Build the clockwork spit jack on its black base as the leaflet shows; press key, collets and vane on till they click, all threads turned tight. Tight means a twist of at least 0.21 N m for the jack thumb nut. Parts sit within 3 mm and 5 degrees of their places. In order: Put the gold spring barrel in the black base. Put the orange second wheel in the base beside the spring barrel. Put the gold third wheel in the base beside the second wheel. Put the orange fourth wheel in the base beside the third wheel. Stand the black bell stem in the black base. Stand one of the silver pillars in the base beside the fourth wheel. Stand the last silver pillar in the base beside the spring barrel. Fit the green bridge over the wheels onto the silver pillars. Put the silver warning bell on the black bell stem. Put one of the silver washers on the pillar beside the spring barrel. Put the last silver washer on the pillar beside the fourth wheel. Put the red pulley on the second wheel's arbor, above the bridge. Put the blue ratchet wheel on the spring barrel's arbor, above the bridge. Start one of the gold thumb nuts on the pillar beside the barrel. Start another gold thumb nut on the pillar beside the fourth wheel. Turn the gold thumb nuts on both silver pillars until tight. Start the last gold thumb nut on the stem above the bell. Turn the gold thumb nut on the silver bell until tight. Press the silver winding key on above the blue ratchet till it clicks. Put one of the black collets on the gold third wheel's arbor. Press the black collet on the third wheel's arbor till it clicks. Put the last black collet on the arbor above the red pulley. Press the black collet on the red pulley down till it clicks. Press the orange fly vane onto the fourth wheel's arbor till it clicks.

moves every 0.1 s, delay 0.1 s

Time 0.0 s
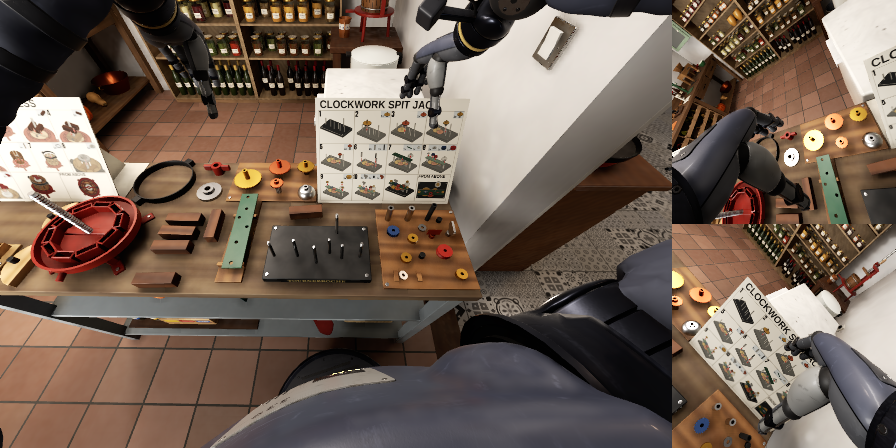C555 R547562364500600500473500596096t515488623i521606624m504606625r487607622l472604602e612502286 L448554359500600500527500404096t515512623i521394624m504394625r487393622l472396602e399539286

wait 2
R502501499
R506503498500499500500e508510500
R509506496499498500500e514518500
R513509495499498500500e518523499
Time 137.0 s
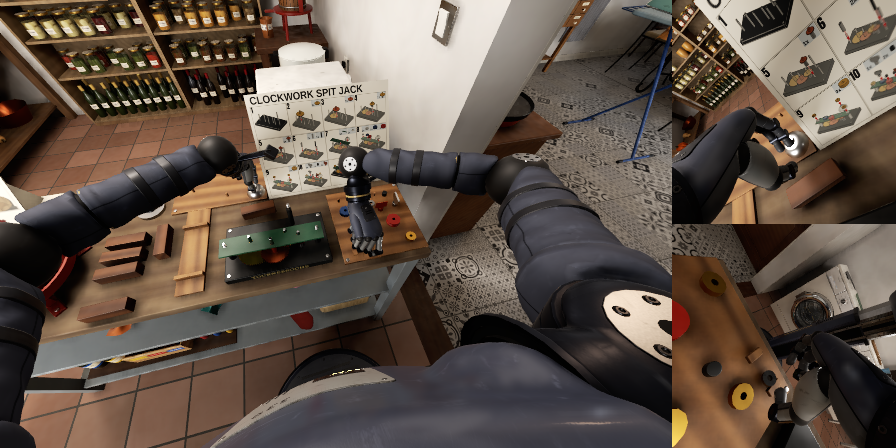C555 R521637327476596486554501416020t517522606i517572607m506543574r490540566l479539559e585575324 L442625374499600502521502402019t515470624i523437625m506436625r490460565l478461559e399568284

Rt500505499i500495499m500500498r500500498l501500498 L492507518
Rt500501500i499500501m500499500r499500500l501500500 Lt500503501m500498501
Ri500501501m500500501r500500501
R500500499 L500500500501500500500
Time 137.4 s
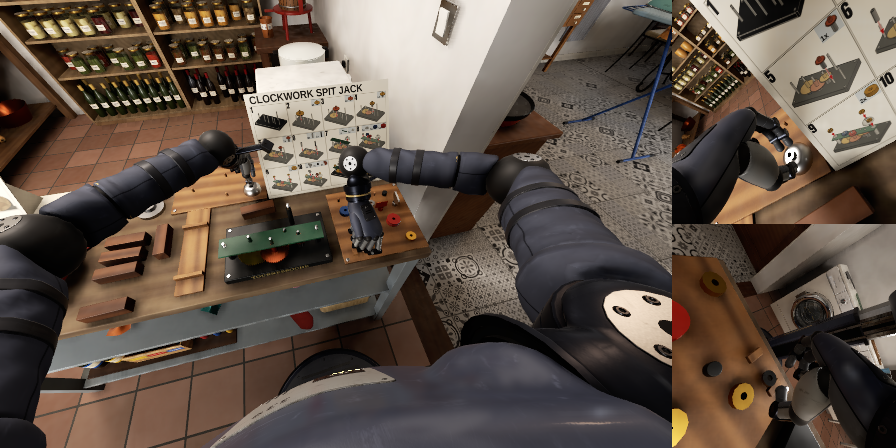C555 R520637327476596486554501416015t517525606i517567607m506544573r490540565l479539558e585575323 L438628382499600503521503402022t515472624i523435625m506435625r490460566l478461559e403569288

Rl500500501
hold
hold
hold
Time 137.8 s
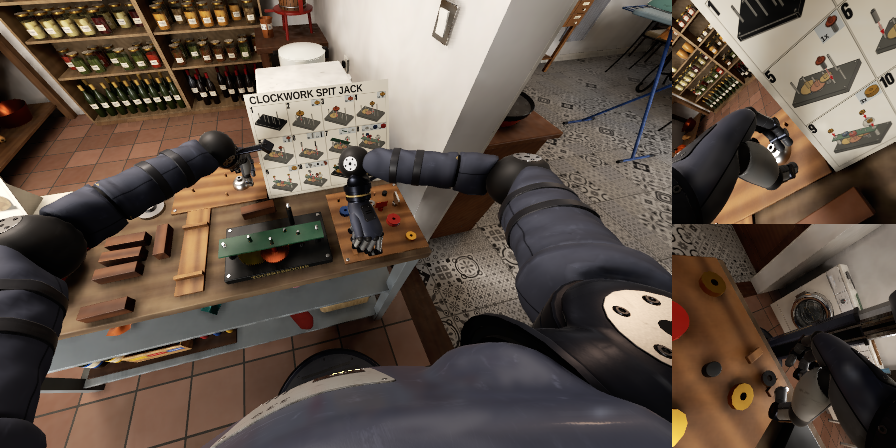C555 R521637327476596486554501416018t517523607i517570608m506544575r490540566l479539560e585575324 L439628383499600504521504402023t515472625i523435625m506434625r490460566l478461559e403569287

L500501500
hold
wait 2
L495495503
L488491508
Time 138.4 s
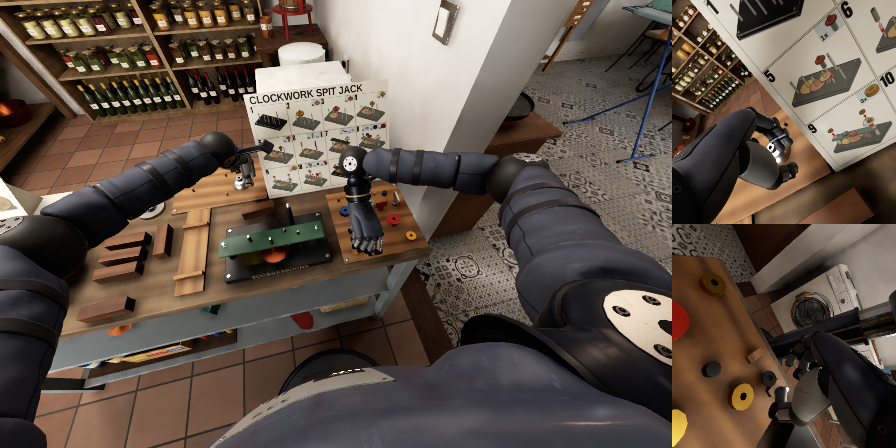C555 R521637327476596486554501416018t517523607i517570608m506544575r490540566l479539560e585575323 L439628383499600504521504402023t515472625i523435625m506434625r490460566l478461559e403569288

L477495514
L471503518
L474506516
L482505512
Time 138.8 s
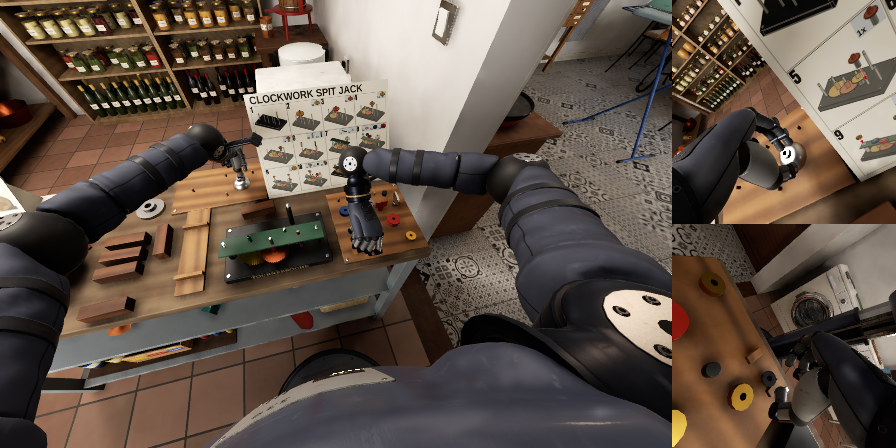C555 R521637327476596486554501416018t517523607i517570608m506544575r490540566l479539560e585575324 L430627388499600503521503402023t515472625i523435625m506434625r490460566l478461559e405569289

L490502506
hold
hold
hold
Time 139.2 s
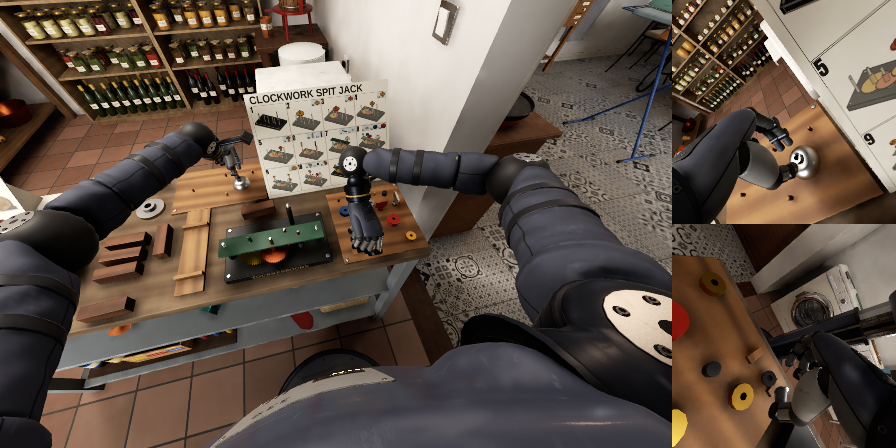C555 R521637327476596486554501416018t517523607i517570608m506544575r490540566l479539560e585575324 L425628392499600503521503402023t515472625i523435625m506434625r490460566l478461559e406569290

L500506501
L499512502
L499515501
L499514500t500495500i500503500m500505500
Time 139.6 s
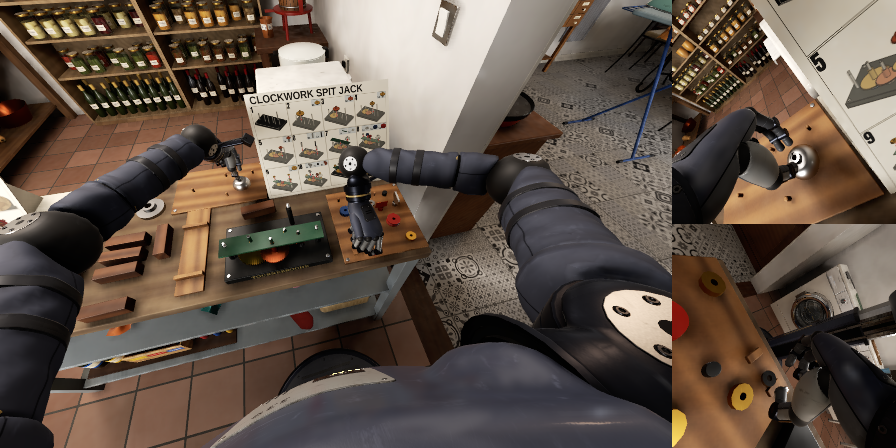C555 R521637327476596486554501416018t517523607i517570608m506544575r490540566l479539560e585575324 L425630392499600503521503402023t515472625i523435625m506434625r490460566l478461559e408570290

L500510500t500494500i500504500
L501506500t500494500i500504500m500506500
L501503500t500495500i500504500m500506500
L500502500t500501500i500504500m500501500
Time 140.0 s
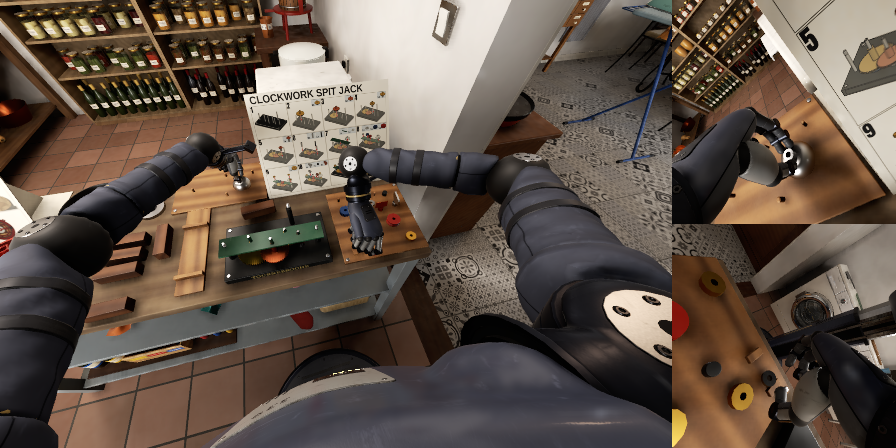C555 R521637327476596486554501416018t517523607i517570608m506544575r490540566l479539560e585575324 L425635392499600503521504402014t515467625i523438625m506439626r490460566l478461559e409573290

Li500505500
Lt500494498i500501499m500503498
Lt501487497i499502499m500506498r500500498l501500498
Lr500500497
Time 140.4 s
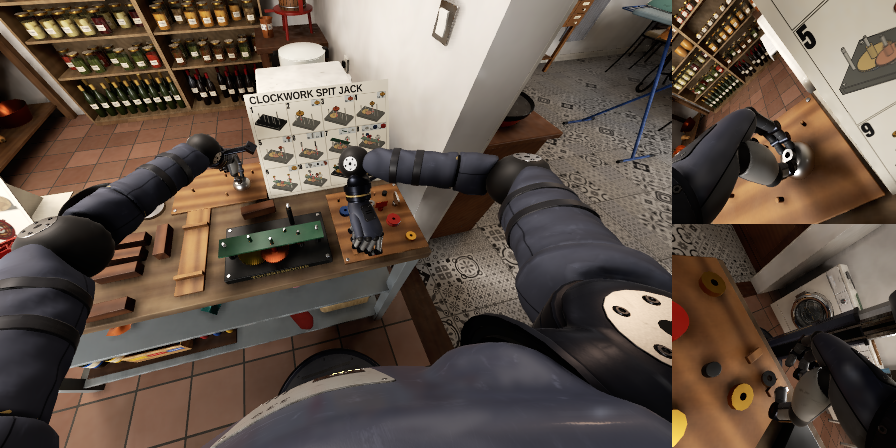C555 R521637327476596486554501416018t517523607i517570608m506544575r490540566l479539560e585575324 L425635392499600503521504402013t515469625i524441626m506440625r490460566l478461559e409573290

L500498500t501486496i499504499m499507498l501500497
L500488500m499507497r500500497
L501476498i499506498r500500497l500500498e491485499
L509467491m500507497l500500498
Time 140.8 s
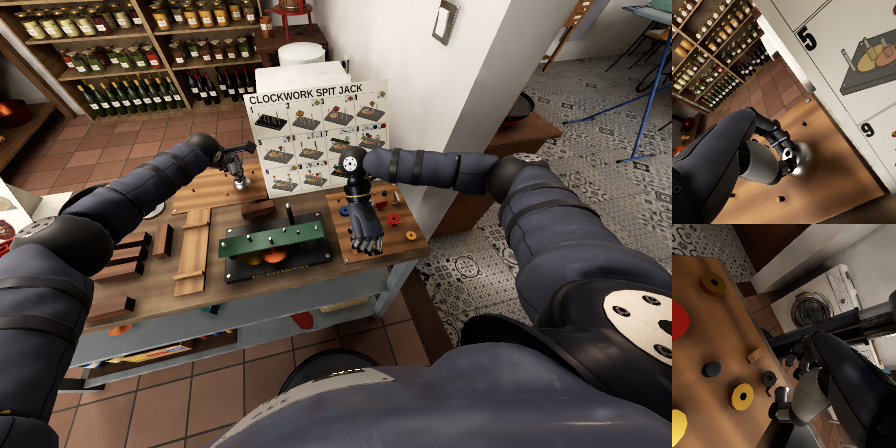C555 R521637327476596486554501416018t517523607i517570608m506544575r490540566l479539560e585575323 L425634392499600503521503402010t516465625i523439626m506441626r491460563l479461556e409572290

L519464483t500487496i499507498r499500497l500500498
L528470475t500485495m500507497l500499498
L533478470t500484494i499508497m499508496r500499497l500499498
L536482468l500499498
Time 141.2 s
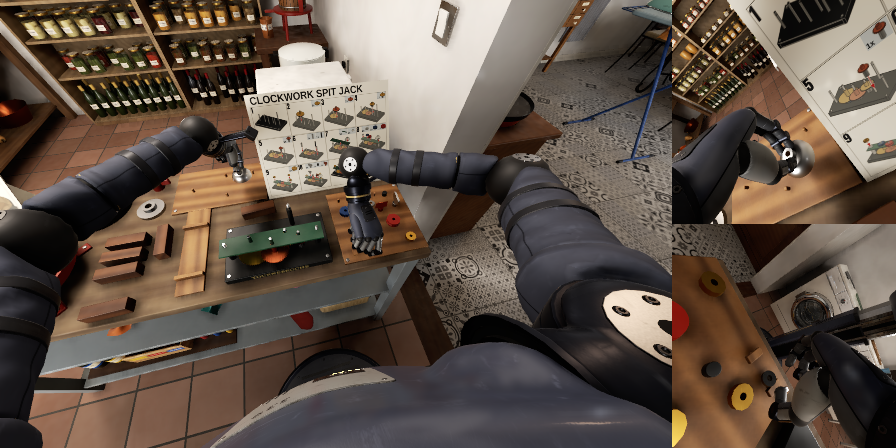C555 R521638327476596486554501416018t517523607i517570608m506544575r490540566l479539560e585575324 L432621385499600504521504402010t516465625i524440625m506442625r490460560l479460554e401566287

L536482468r500499498l500499498e493491497
L536482468t500485495e497490500
L536483468e499491501
L537482468r500499499l500499499
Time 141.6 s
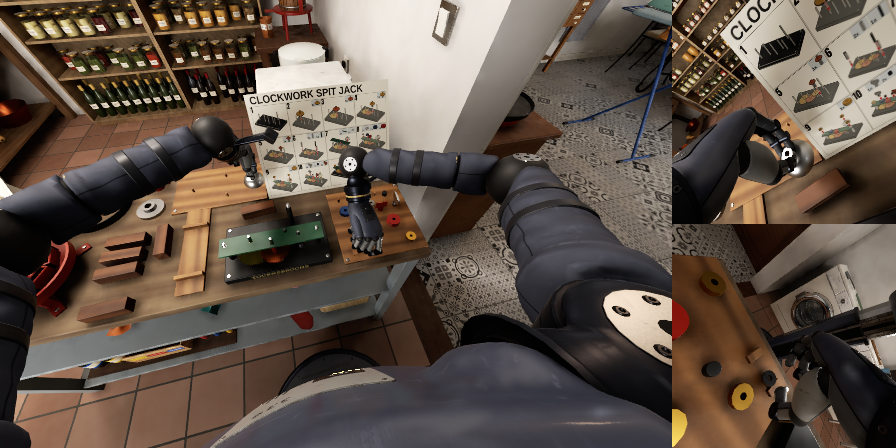C555 R521637327476596486554501416018t517523607i517570608m506544575r490540566l479539560e585575323 L447613371499600504522504402008t516464624i524441625m505442625r490459557l478459552e398563285

L537483468
L536482469
L535485469
L532499472t499485495r499499499
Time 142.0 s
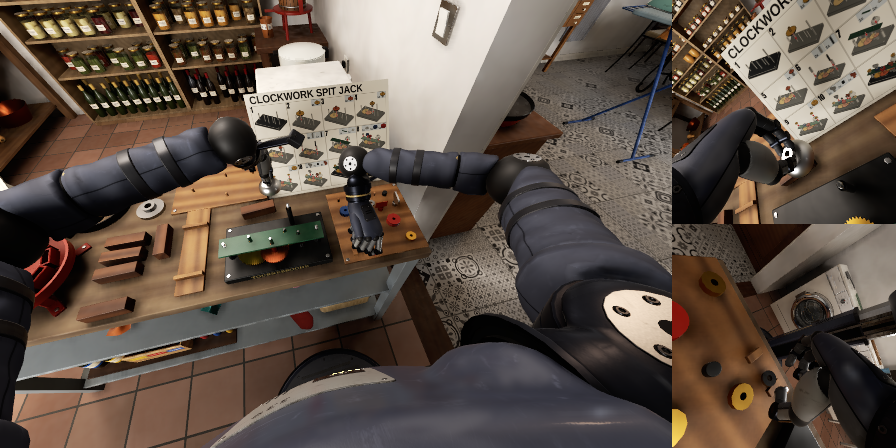C555 R521637327476596486554501416018t517523607i517570608m506544575r490540566l479539560e585575323 L462605358499600504522504402008t516465624i524441625m505442625r490458556l478458551e399560287

L525514478e512506507
L514523488
L504522497
L500514500
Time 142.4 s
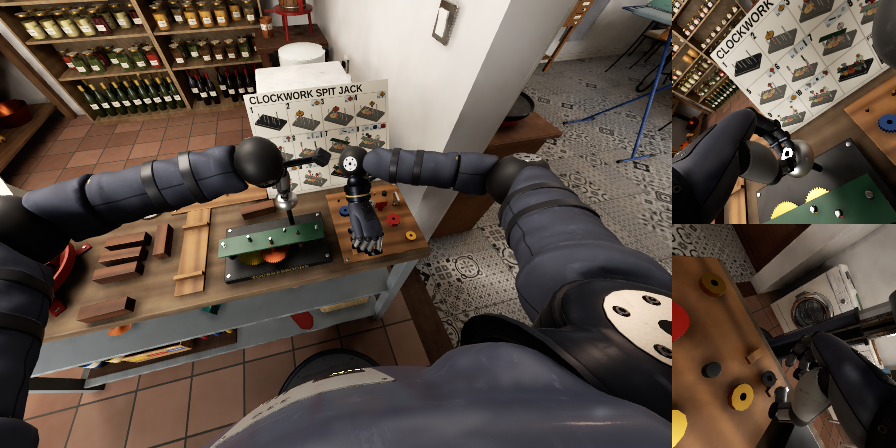C555 R520637327476596486554501416018t517523607i517570608m506544575r490540566l479539560e585575324 L472609348499600504522504402008t516465624i524441625m505442625r490457556l478458551e403562289

hold
hold
hold
hold
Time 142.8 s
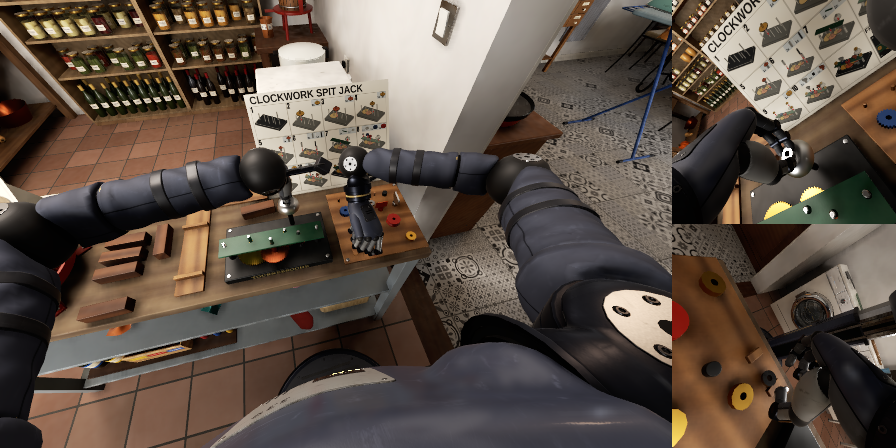C555 R521637327476596486554501416018t517523607i517570608m506544575r490540566l479539560e585575324 L472613348499600504521504402008t516465624i524441625m505442625r489457556l478458551e404564289

hold
L499499500
hold
Lt498485495m501508497
hold
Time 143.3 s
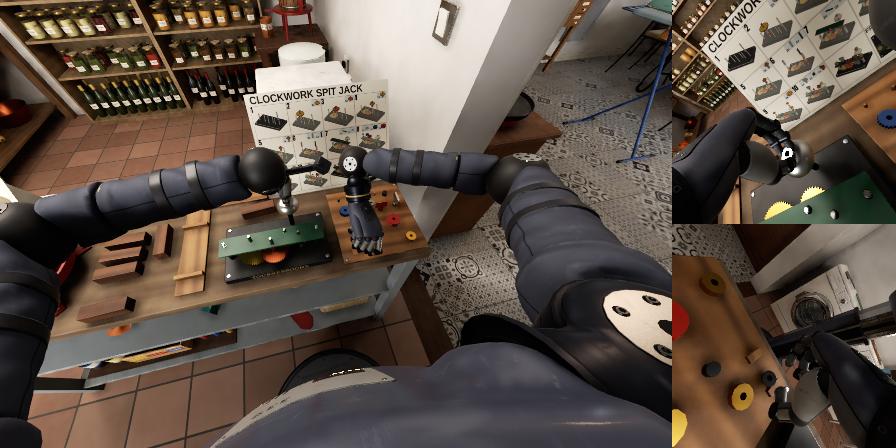C555 R521637327476596486554501416018t517523607i517570608m506544575r490540566l479539560e585575324 L472613348499600504521504402008t516465624i524441625m505442625r490457556l478458551e403564289

hold
L500501499498500500500
L500503499497500500500
L501504499
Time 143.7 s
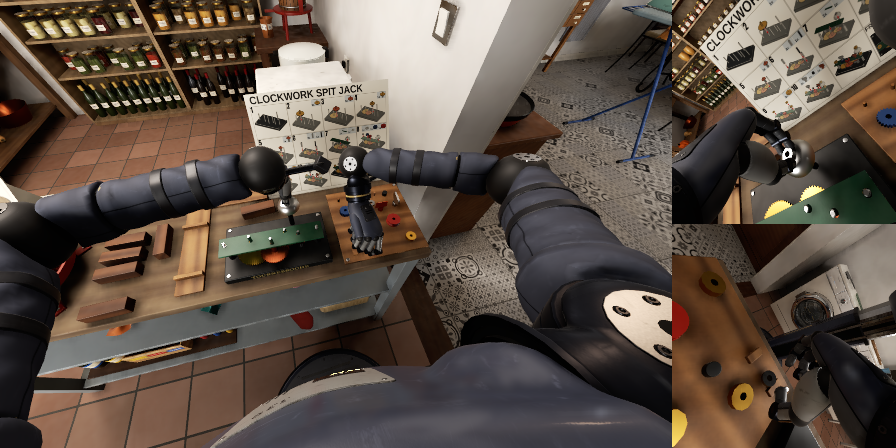C555 R521637327476596486554501416018t517523607i517570608m506544575r490540566l479539560e585575324 L472613348499600502522502402009t515465624i524441625m507442626r489457556l478458551e404564289

L501505499
L500504500
L499504500
hold
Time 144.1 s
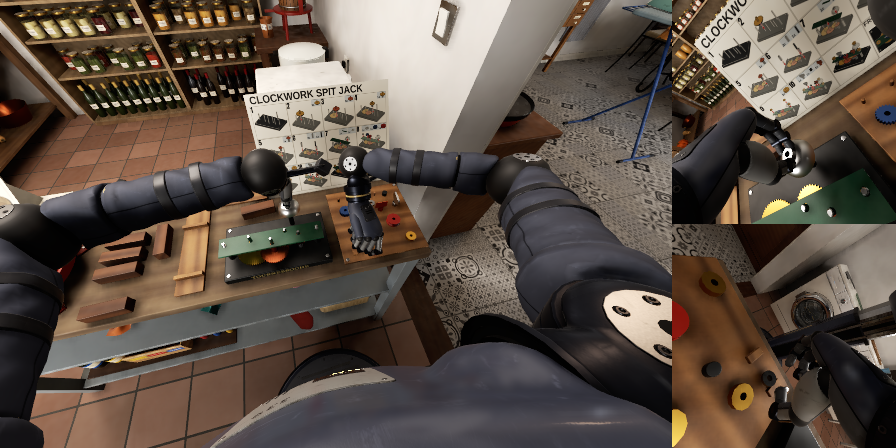C555 R521637327476596486554501416018t517523607i517570608m506544575r490540566l479539560e585575323 L472615348499600501521501402009t514465624i524441625m507442626r489457556l478458551e404565289

hold
Lt501485495m499509496
hold
L500500500
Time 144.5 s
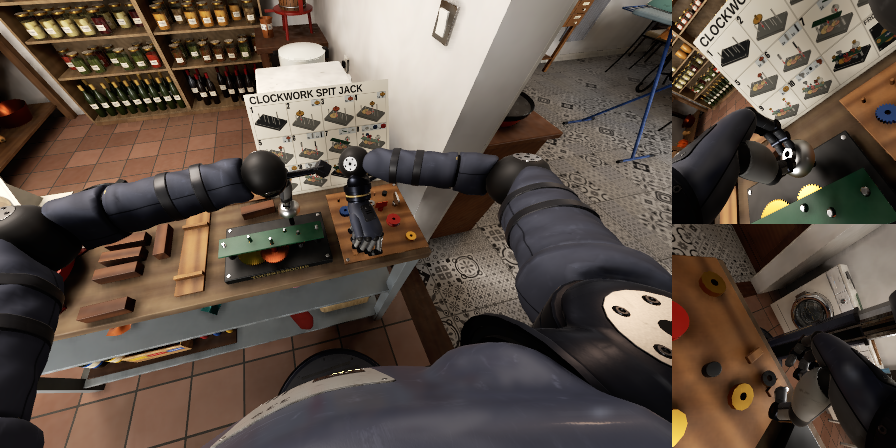C555 R521637327476596486554501416018t517523607i517570608m506544575r490540566l479539560e585575323 L472616348499600501521501402009t515465624i524441625m507442626r490457556l478458551e404566289

L500504500
L500509500t500489496i499505498m500506497
L501509500t500496499i500502500m500502499
L500506500t500501500i500499500m500499500
